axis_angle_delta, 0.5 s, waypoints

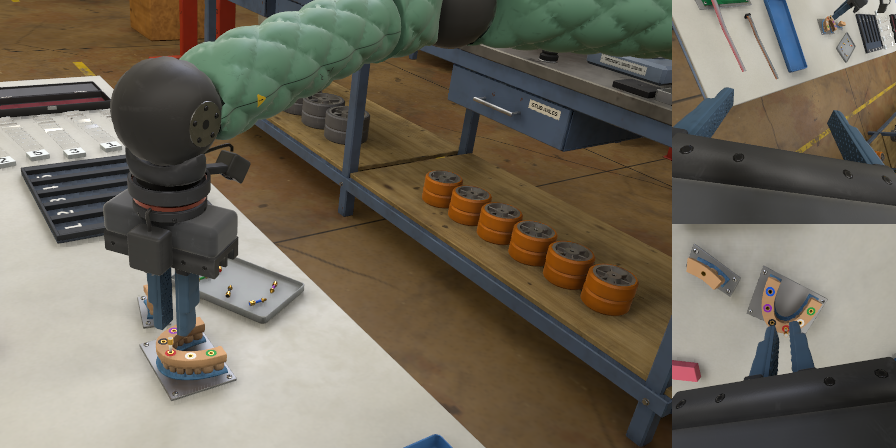R 955 -520 863, -2 -2 -100, -48 88 0, 14. L 799 32 1055, 26 -69 -68, -65 -64 40, 110. Camera 1231 -39 1255, -63 -63 -45, -73 67 9

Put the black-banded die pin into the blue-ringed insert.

right position: -8.5 -5.5 1.1; rotation: -0.58 0.70 0.42 31.2; gripper: 2.0
left position: -0.1 0.0 0.0; rotation: -0.69 -0.71 0.16 0.1
